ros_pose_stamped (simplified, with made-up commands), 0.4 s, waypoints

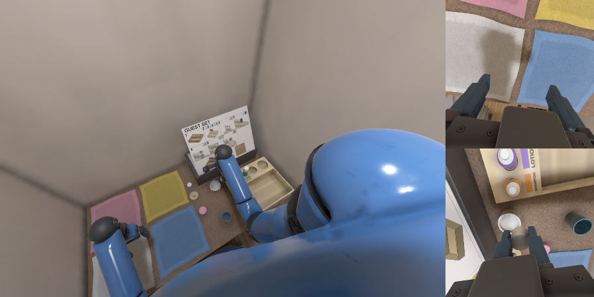R 455 -240 169, 1 0 -100, -100 -1 -1, 28. L 377 237 163, 0 0 -100, 1 -100 0, 94. Base. Camera 96 -37 927, 55 -31 -77, -49 -87 0
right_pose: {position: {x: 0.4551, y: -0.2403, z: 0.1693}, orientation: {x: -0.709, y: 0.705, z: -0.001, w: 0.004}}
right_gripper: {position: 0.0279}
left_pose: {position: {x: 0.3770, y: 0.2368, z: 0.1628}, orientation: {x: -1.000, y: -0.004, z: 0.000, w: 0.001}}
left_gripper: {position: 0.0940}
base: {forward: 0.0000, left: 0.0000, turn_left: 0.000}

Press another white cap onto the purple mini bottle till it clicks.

right_pose: {position: {x: 0.4542, y: -0.3207, z: 0.1729}, orientation: {x: -0.709, y: 0.705, z: -0.002, w: 0.001}}
right_gripper: {position: 0.0002}
left_pose: {position: {x: 0.3772, y: 0.2366, z: 0.1628}, orientation: {x: -1.000, y: -0.004, z: 0.000, w: 0.001}}
base: {forward: 0.0000, left: 0.0001, turn_left: 0.000}
